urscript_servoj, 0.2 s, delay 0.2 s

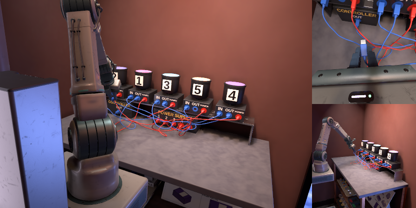R joints -53 22 -23 113 -10 14 27, 558 276 166, 55 14 -82, 25 -97 1, 15. Torso joints 511. Base. Camera -385 -375 502, 88 37 -30, 41 -91 6
servoj([-0.9183, 0.3841, -0.4094, 1.9744, -0.1670, 0.2381, 0.4768])
rq_move(221)
set_torso([0.511])
set_base([0.000, 0.000, 0.0000])

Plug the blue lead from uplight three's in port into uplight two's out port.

servoj([-1.0580, 0.4776, -0.5358, 1.8630, -0.1657, 0.3192, 0.6445])
rq_move(255)
set_base([0.000, 0.000, 0.0002])
